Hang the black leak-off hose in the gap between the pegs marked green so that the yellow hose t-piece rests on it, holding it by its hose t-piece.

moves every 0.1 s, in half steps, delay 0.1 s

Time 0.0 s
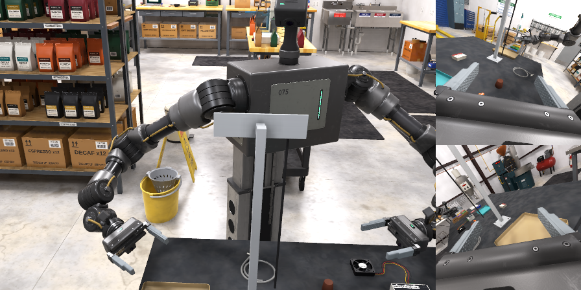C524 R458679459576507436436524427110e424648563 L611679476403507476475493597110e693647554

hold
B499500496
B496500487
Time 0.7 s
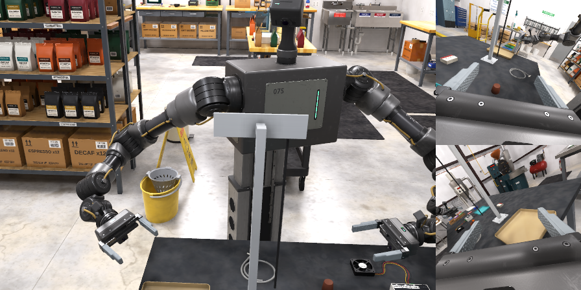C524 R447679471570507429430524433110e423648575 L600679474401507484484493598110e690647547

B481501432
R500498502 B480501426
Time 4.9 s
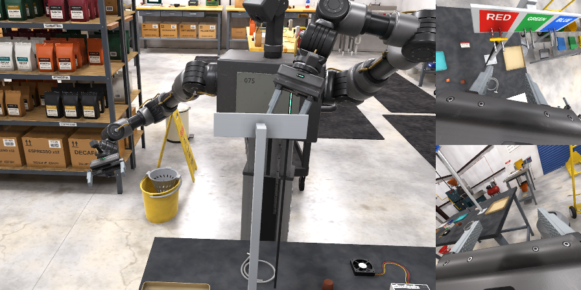C524 R404678562524507403405524479110e438648666 L538587467462582458411479540059e626541495

L505422474512468478500e409408582
L504432468510468478500e395426579
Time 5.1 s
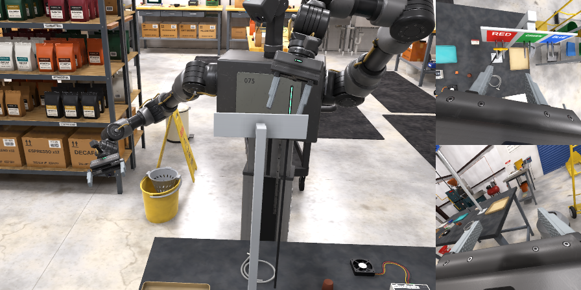C524 R404679562524507403405524479110e438648666 L539577464476588459404487526059e614526507

L502460460510470480500e393454561
L502494456508474481500e401482536
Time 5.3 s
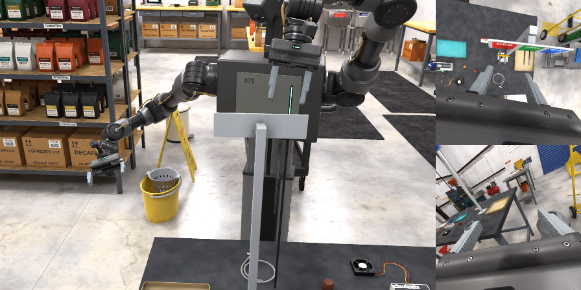C524 R404678562524507403405524479110e438648666 L539572462485590460402492518059e609522511

L503518464507480487500e430500515
L505526476504486491500e456504506
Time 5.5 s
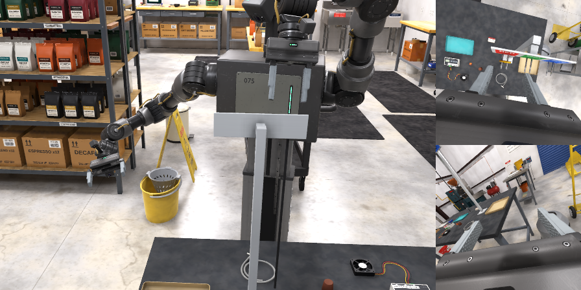C524 R403679562524507403405524479110e438648666 L539573457495592462400498507059e595520516

L504518491
hold
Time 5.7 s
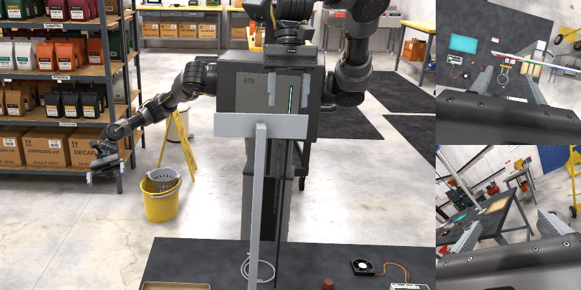C524 R403679562524507403405524479110e438648666 L539575456498593463400500505059e593521516

hold
hold
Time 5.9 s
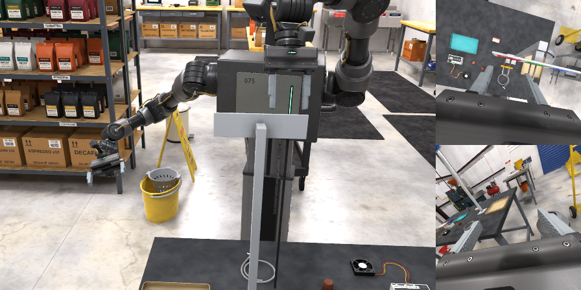C524 R404678562524507403405524479110e438648666 L540575456498593462400500505059e592521516

hold
hold
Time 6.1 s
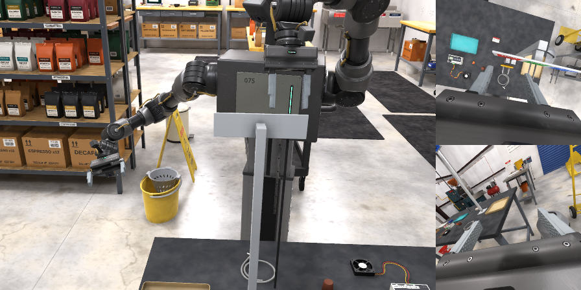C524 R404679562524507403405524479110e438648666 L540575456498593462400500505059e593521516

hold
L502500498
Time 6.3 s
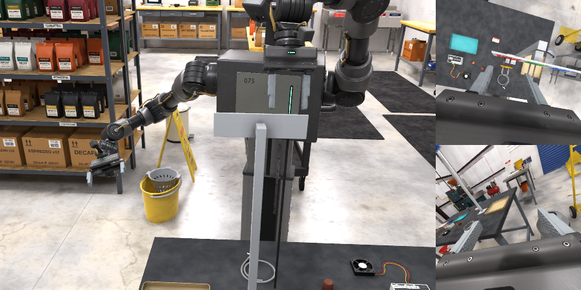C524 R404679562524507403405524479110e438648666 L540575456498593462400500505059e593521516

hold
hold
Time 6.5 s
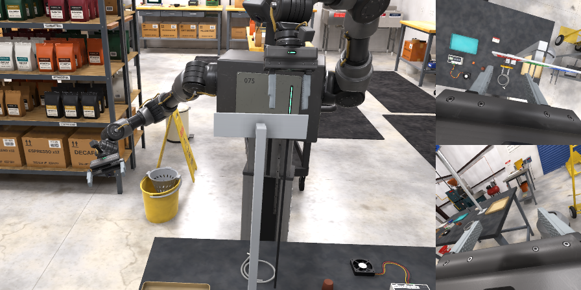C524 R404678562524507403405524479110e438648666 L540575455498593462400500505059e593521516

hold
L503520494500500500496e505502497
L506540489500500500488e512504492
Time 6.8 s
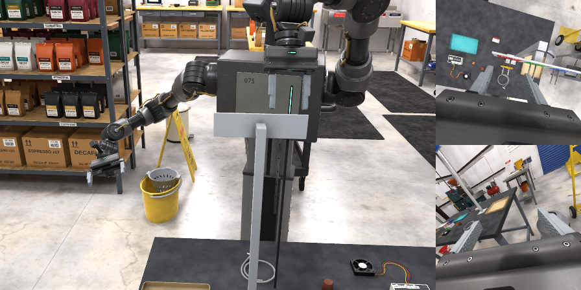C524 R404679562524507403405524479110e438648666 L540575455498593462400500505059e592521515

L505550483e510506490
L503546482500500500492e506506489
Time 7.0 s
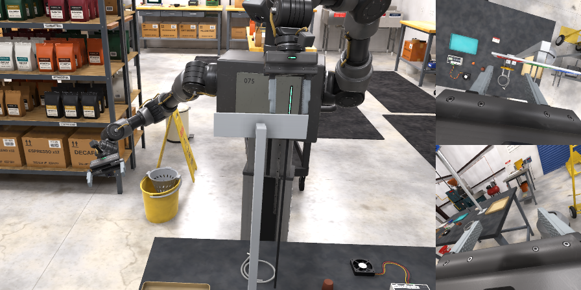C524 R404679562524507403405524479110e438648666 L540581454498593462400500505047e594522514

L501534486e504506491
L500520492
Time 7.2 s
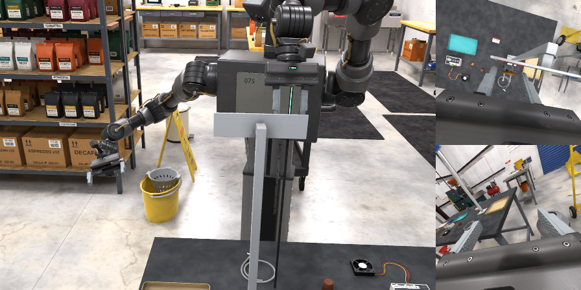C524 R404678562524507403405524479110e438648666 L541584452498593462400500505044e594522514

hold
hold
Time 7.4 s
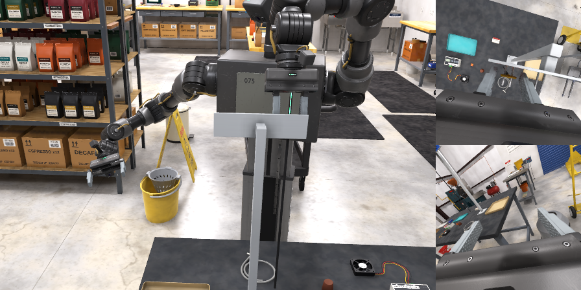C524 R404679562524507403405524479110e438648666 L540587451498593462400500505044e594522513

hold
L502500500500500500478
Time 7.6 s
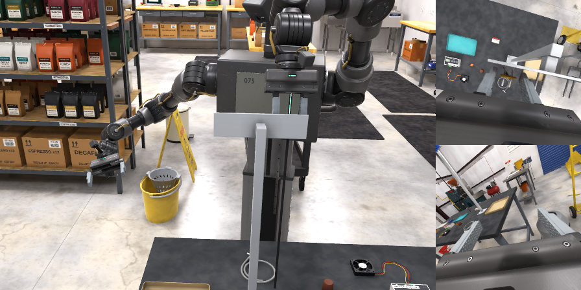C524 R404679562524507403405524479110e438648666 L540587451498593462400500505044e594523513

hold
hold
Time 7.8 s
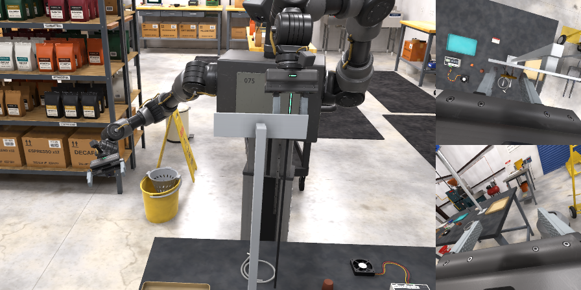C524 R404679562524507403405524479110e438648666 L541587451498593462400500505044e594523513

L500500500
hold
hold
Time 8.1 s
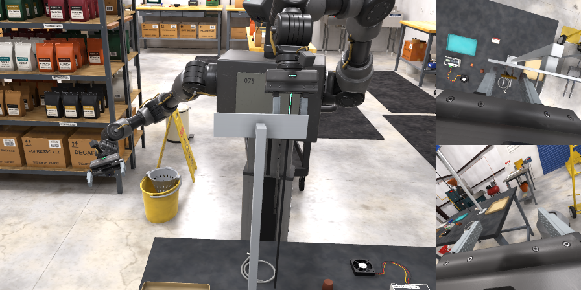C524 R404679562524507403405524479110e438648666 L540587451498593462400500505031e594523513

hold
hold
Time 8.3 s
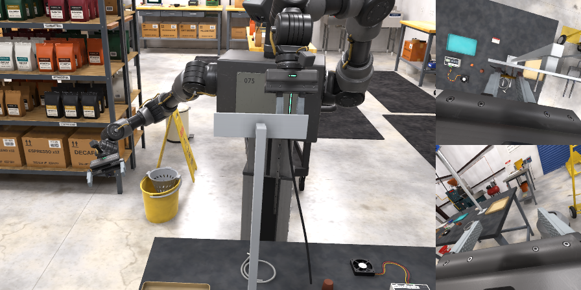C524 R404679562524507403405524479110e438648666 L540587451498593462400500505029e594523513

L500498500500500500492
L500494500
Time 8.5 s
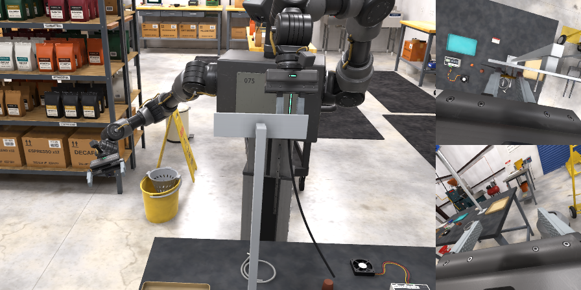C524 R404679562524507403405524479110e438648666 L540587451498593462400500505029e594523513

L500492500
hold
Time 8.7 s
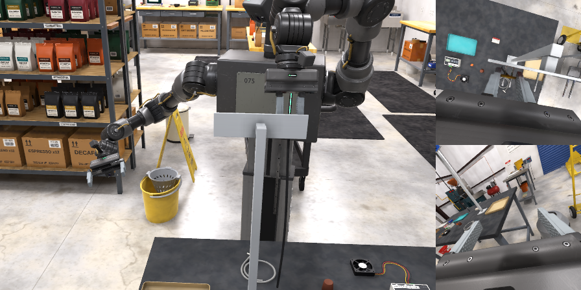C524 R404679562524507403405524479110e438648666 L540586451498593462400500505029e594523513

hold
hold
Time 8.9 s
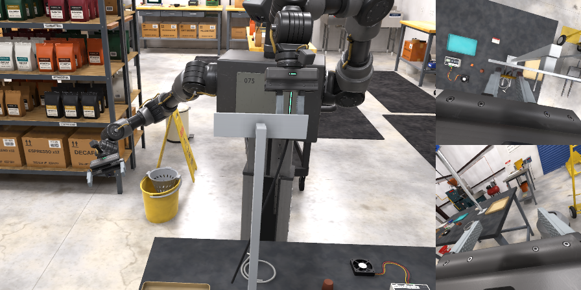C524 R404679562524507403405524479110e438648666 L540586451498593462400500505029e594522513

hold
hold
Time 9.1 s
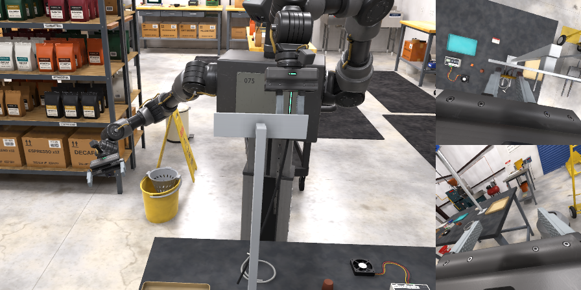C524 R404679562524507403405524479110e438648666 L540586451498593462400500505029e594522513

L502500502
hold
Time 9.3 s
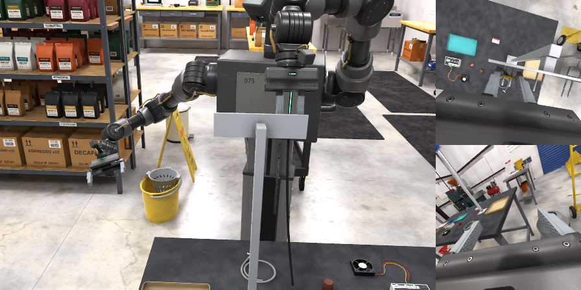C524 R404679562524507403405524479110e438648666 L540586451498593462400500505029e594522513

hold
hold
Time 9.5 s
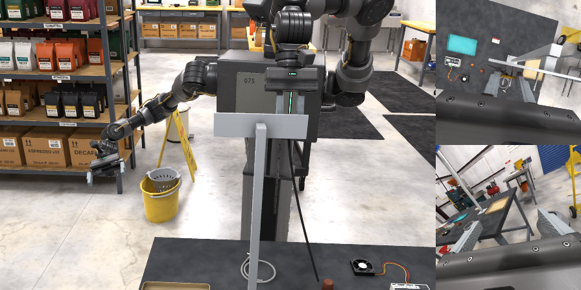C524 R404679562524507403405524479110e438648666 L540586452498593462400500505029e594522513

hold
hold
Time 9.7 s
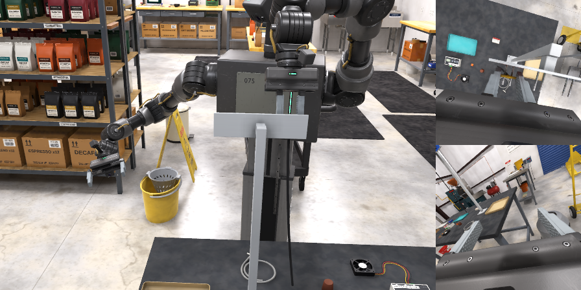C524 R404679562524507403405524479110e438648666 L540586452498593462400500505029e594522513

hold
hold
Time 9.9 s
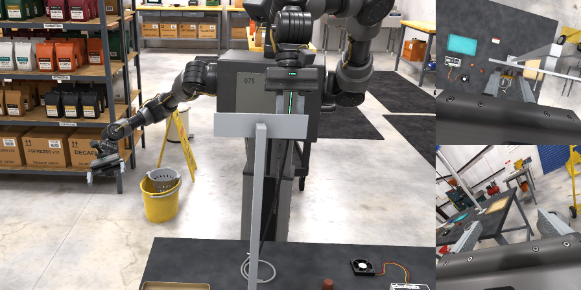C524 R404679562524507403405524479110e438648666 L540586452498593462400500505029e594522513

hold
L502498513
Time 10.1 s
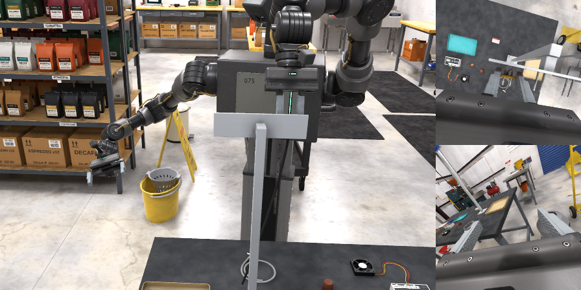C524 R404679562524507403405524479110e438648666 L540586452498593462400500505029e594522513

L501496525
L502494533
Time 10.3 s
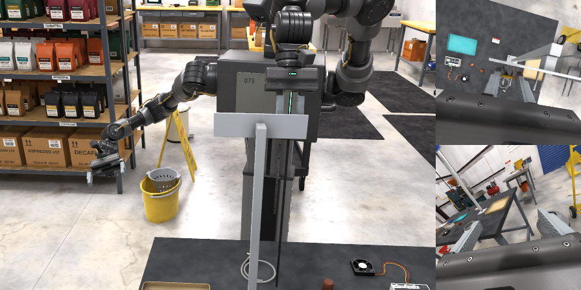C524 R404679562524507403405524479110e438648666 L540586452498593462400500505029e595522513

L501494537
L490496533
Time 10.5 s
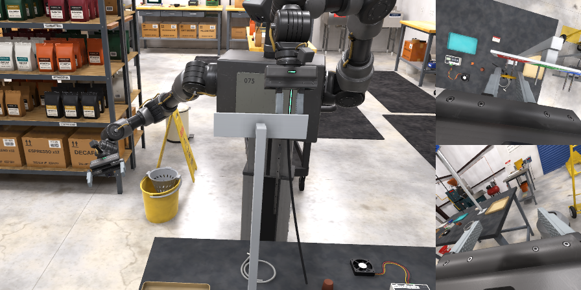C524 R404679562524507403405524479110e438648666 L541585455498592462400500505029e596521514

L473498525
L452500517
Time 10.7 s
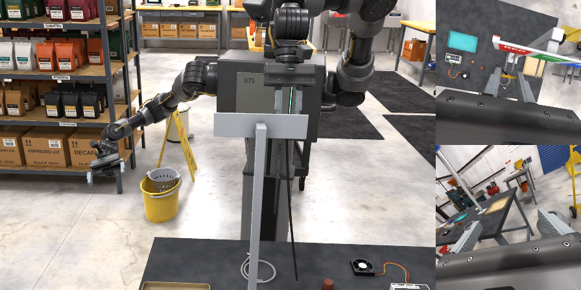C524 R404678562524507403405524479110e438648666 L540585459498592462400500505029e597520515

L439500509
L438502502
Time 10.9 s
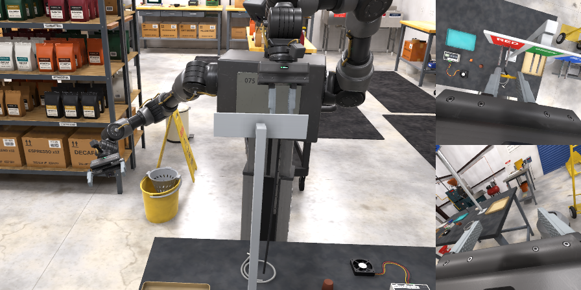C524 R404678562524507403405524479110e438648666 L536585461498593462400500505029e593520516

L447502498
L469504490
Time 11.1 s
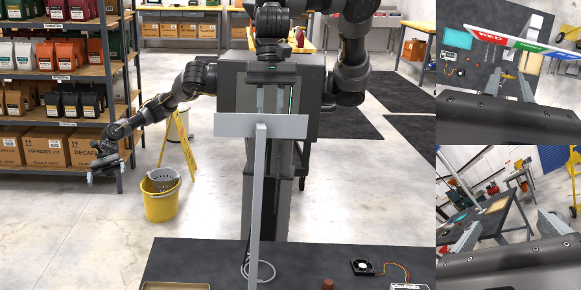C524 R403679562524507403405524479110e438648666 L528585461499593463400500505029e583522518

L487502483
L498502477
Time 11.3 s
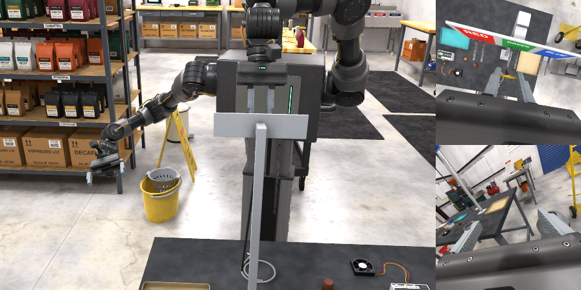C524 R403679562524507403405524479110e438648666 L525585461499593462400501505029e582523518

L499502471
L500504469
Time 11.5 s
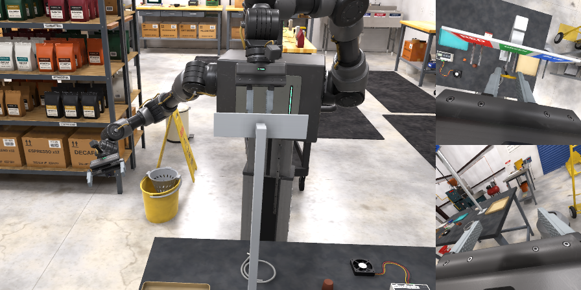C524 R404678562524507403405524479110e438648666 L525585458498593462400500505029e580524517

L497504471
L500504480
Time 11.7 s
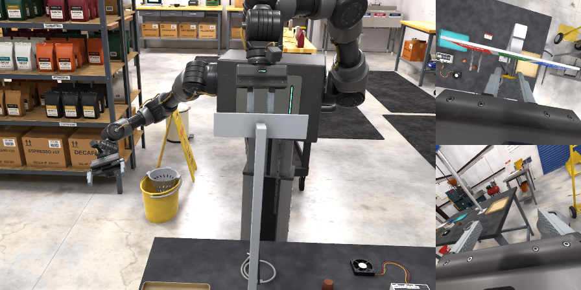C524 R404678562524507403405524479110e438648666 L525586455498593463400500505029e579525516

L500506488
hold
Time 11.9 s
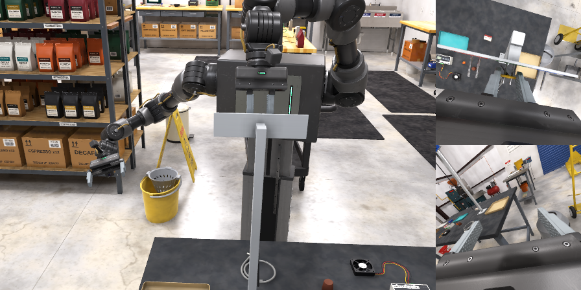C524 R404679562524507403405524479110e438648666 L524586453498593463400500505029e578526515

hold
hold
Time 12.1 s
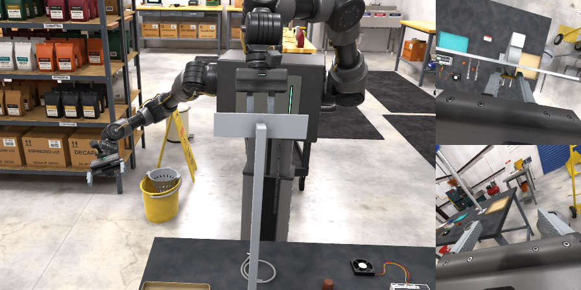C524 R404679562524507403405524479110e438648666 L524587452498593462400500505029e578527515

L500500500
hold
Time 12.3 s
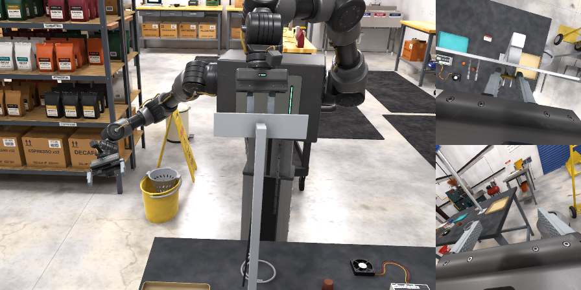C524 R404679562524507403405524479110e438648666 L524587452498593462400500505029e578527515

hold
hold
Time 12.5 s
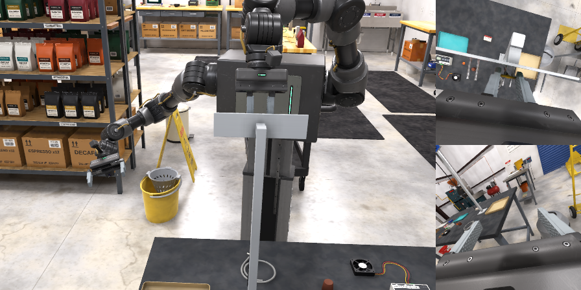C524 R404679562524507403405524479110e438648666 L524587452498593462400500505029e578527515

hold
hold
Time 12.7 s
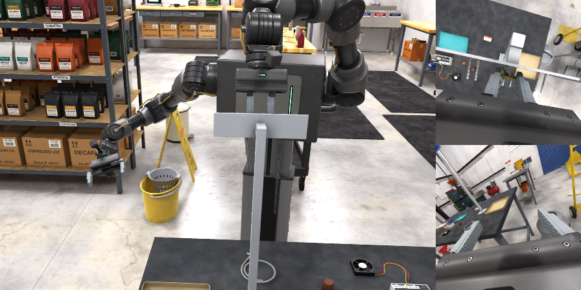C524 R404679562524507403405524479110e438648666 L524587452498593462400500505029e578527515

hold
L500500500500500500519
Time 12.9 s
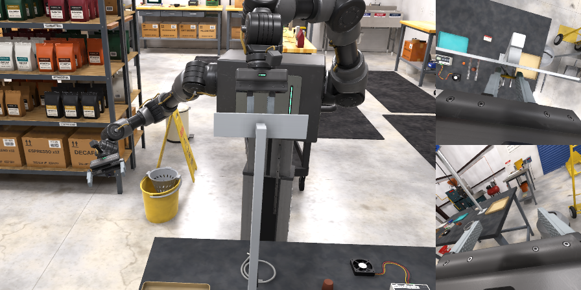C524 R404679562524507403405524479110e438648666 L524587452498593462400500505029e578527515

hold
hold
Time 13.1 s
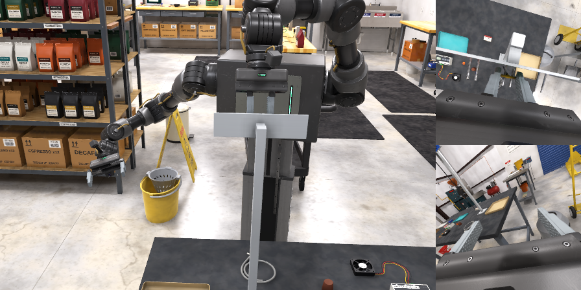C524 R404679562524507403405524479110e438648666 L524587452498593462400500505029e578527515

hold
hold
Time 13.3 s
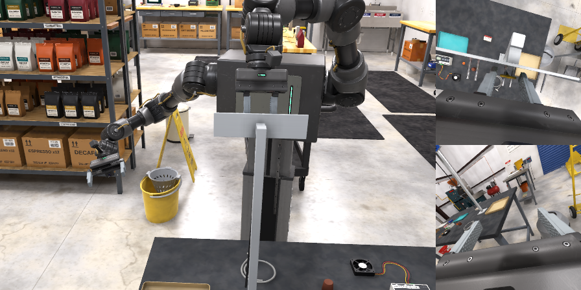C524 R404679562524507403405524479110e438648666 L524587452498593462400500505048e578527515

hold
L502496502500500500510
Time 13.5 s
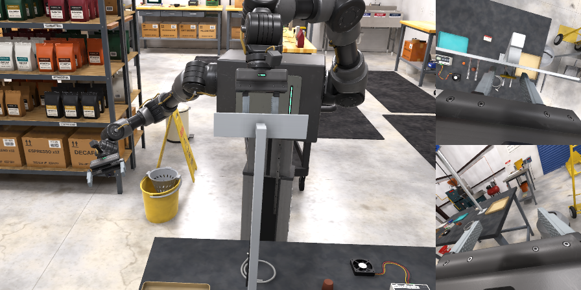C524 R404679562524507403405524479110e438648666 L524587452498593462400500505048e578527515

L501484506
L501468515500500500520
